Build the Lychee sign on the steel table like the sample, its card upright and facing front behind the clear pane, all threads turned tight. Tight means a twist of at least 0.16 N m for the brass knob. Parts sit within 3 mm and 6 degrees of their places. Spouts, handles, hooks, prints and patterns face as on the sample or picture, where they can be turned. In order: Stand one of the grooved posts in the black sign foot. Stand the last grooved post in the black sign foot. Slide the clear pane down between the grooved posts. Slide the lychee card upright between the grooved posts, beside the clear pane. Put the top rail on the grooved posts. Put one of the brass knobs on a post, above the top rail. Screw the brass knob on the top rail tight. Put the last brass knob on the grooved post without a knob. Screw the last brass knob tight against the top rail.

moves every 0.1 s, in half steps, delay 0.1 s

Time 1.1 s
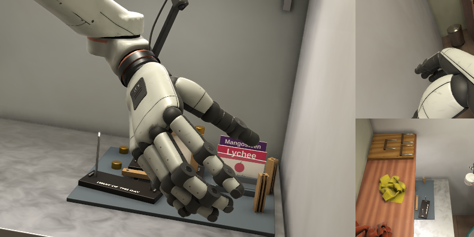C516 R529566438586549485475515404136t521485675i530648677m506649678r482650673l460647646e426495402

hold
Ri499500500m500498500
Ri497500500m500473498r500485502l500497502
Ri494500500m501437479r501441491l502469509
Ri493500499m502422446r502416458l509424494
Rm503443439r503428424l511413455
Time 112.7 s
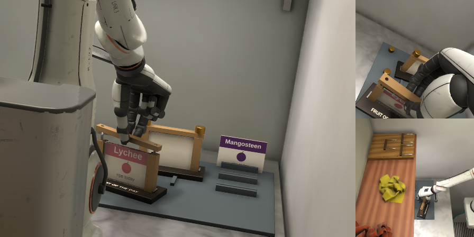C516 R485605575499600504539497592016t521548676i533586677m509586678r486561579l468559572e467495448

Rt502508498m499496498
hold
hold
R499492498
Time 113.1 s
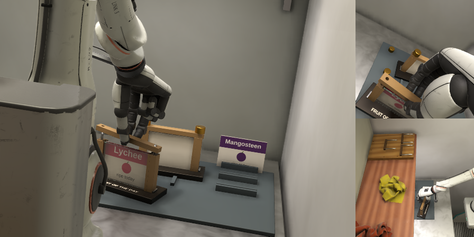C516 R485605575498600504539497592016t521548676i533586677m509586678r486561579l468559572e467495448

R499488498
R502484499
R502484499
hold
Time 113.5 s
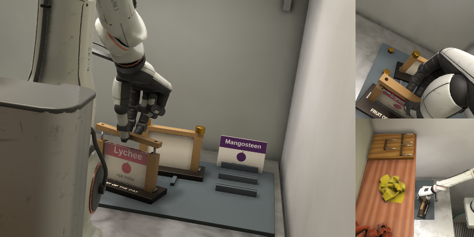C516 R485602575498600504539497592016t521548676i533586677m508585678r486561579l468559572e467495447

hold
hold
R500500500499500498500
R500500500498500497500
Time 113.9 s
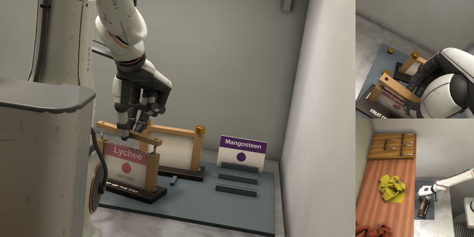C516 R485602575499600504539497592016t522548676i533586677m508585678r486561579l468559572e467495447

R500500500495500496500
R500500500
R500502500499500498500
R502504499
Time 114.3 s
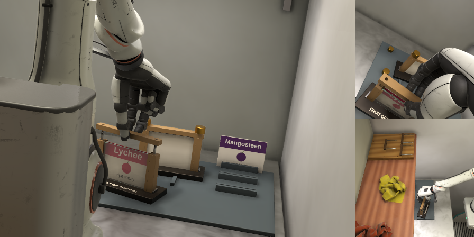C516 R484602575501600501539498592016t522548676i533586677m508585678r486561579l468559572e467495448

R501506497
R499508498
R500508500
R502506499t500508498
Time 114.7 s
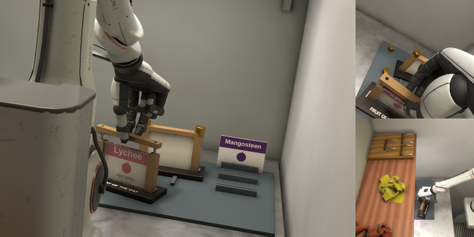C516 R484604575501600501539498592016t522548676i533586677m508585678r486561579l468559572e467495449

R501502497
hold
hold
R502504499
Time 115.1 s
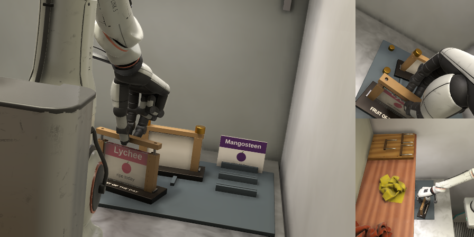C516 R484605575501600502539498592016t521548676i533586677m508585677r486561579l468559572e467495450

R499508498502500499500
R499512498
R501510497
R502510499
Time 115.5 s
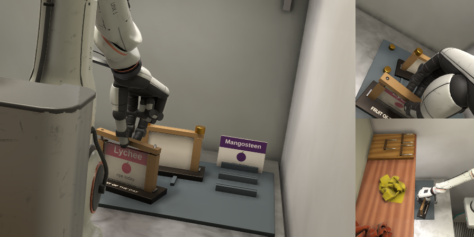C516 R484607575502600502539497592016t521548676i533586677m508585678r486561579l468559572e467495450

R501510497t500506499i500497500m500497499
R501510497499500498500t500502500i500499500m500499500
Rt500499500i500501500m500501500
Ri500502500m500502500
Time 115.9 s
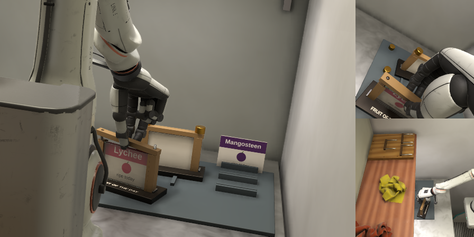C516 R484607575503600503539496592017t521547677i533586678m508585677r486561579l468559572e467495451

Rt500498500i500503500m500503500
Rt500498500i500503500m500503500
Rt500494500i500505500m500506500r500499502l500499502
hold
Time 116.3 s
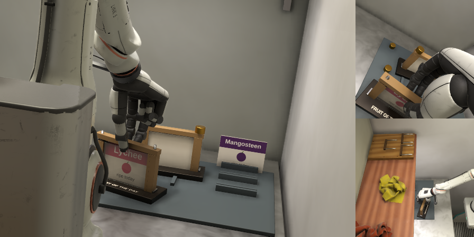C516 R484609575503600502539497592022t521545676i533589677m508588677r486561579l468559572e467495451

Rr500497509l501497507
Rr500498506l501499504
Rr500496507l502498508
Rr500498505
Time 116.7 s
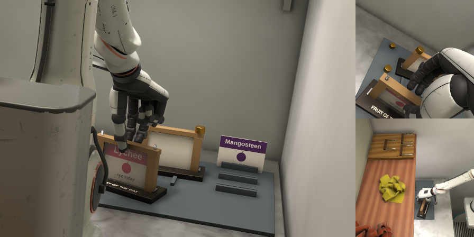C516 R485609575503600502539497592031t521541676i534593678m508593677r486558587l469557578e467495451

Rl501499506
Rr500500503
Rr500501502
Rr500501502
R500490500e501490502
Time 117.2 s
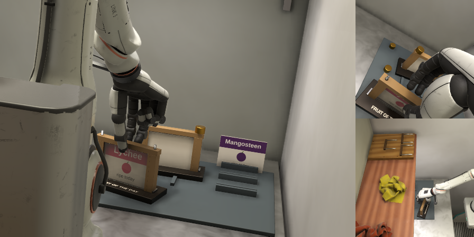C516 R485608575503600502539497592031t521541676i534593678m508593677r486556592l470555584e467495451

R500474500e501474502
R502462499e500462500
R501464497e500462500
R501474497e500472500
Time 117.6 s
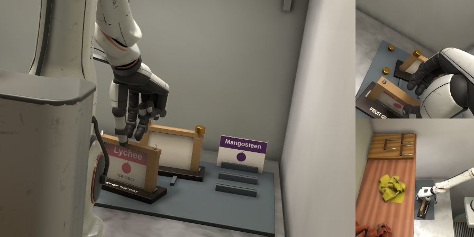C516 R484604575503600502539497592031t521541676i534593678m508593677r486557593l470556585e467490451

hold
hold
hold
hold
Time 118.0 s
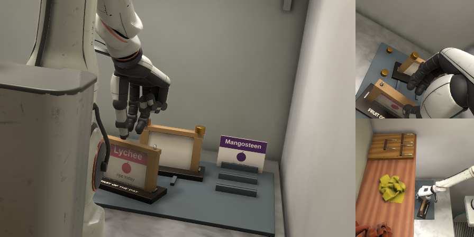C516 R484601575503600502539497592031t521541676i534593678m508593677r486557593l470556585e467487451

R500492507500496500500
R500488516500492500500
R499488533500484500500
R497492550501476502500
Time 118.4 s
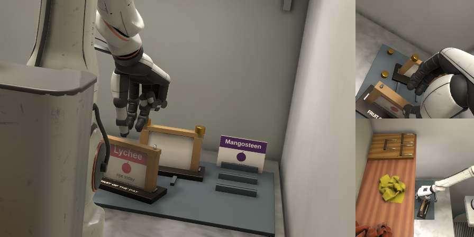C516 R484599577503600502536497593031t521541676i534593678m508593677r486557593l470556585e467487452

R496494560501472502500
R496496563503470501500
R497496565503470501500
R497498565503470501500
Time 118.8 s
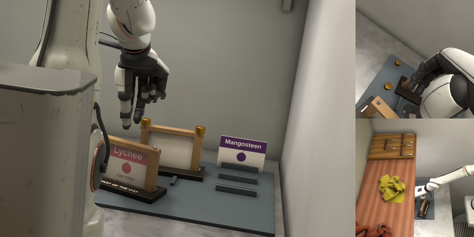C516 R483598590502600502516498599031t521541676i534593678m508593677r486557593l470556585e469488463

R496498568503468501500
R496500572502466503500
R496502575502466503500
R494504576504466502500
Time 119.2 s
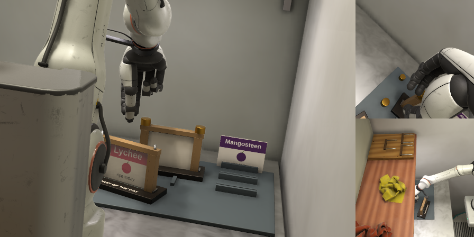C516 R482598605501600502491498600031t521541676i534593678m508593677r486557593l470556585e473492478

R494510576504466502500
R494518576504464502500
R495528570502464503500
R496538568502464503500
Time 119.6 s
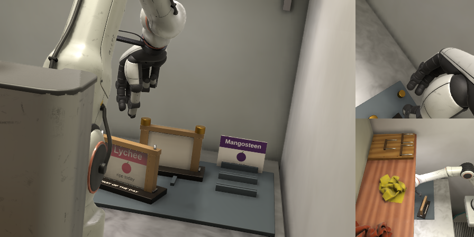C516 R481601622500600503465497594031t521541676i534593678m508593677r486557593l470556585e477502496

R495552559503464501500
R497564546503464501500
R500566531502466503500
R501564518502470503500
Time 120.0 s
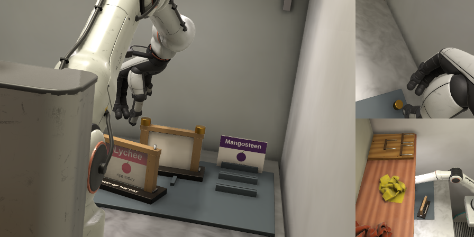C516 R479612635499600502440497580031t521541676i534593678m508593677r486557593l470556585e482519514

R500550507501478502500
R500532500501484502500
R501514497
R501504497
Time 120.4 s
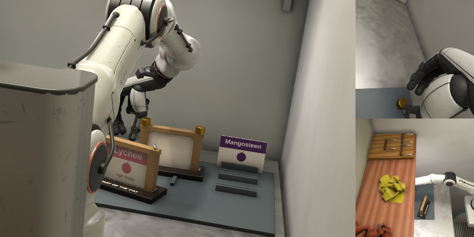C516 R479623638497600502426496567031t521541676i534593678m508593677r486557593l470556585e485532522

hold
hold
R501508497
R501518497
